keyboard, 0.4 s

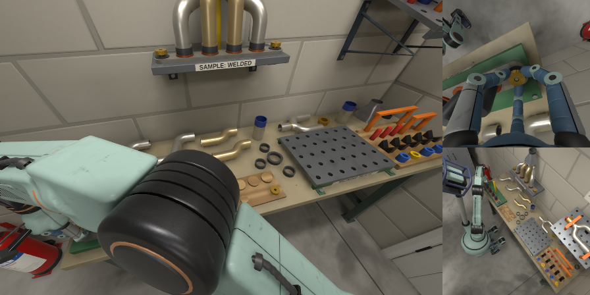R -372 453 155, 0 100 -1, -77 0 64, 22, tips 0 -19 146, 19 6 146, -13 13 145. Base. Head -14 45. Camera 1259, 0 70 71, 100 0 0

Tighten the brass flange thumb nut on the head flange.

> x16 thumb 0 -29 19 index 41 12 30 middle -26 27 26
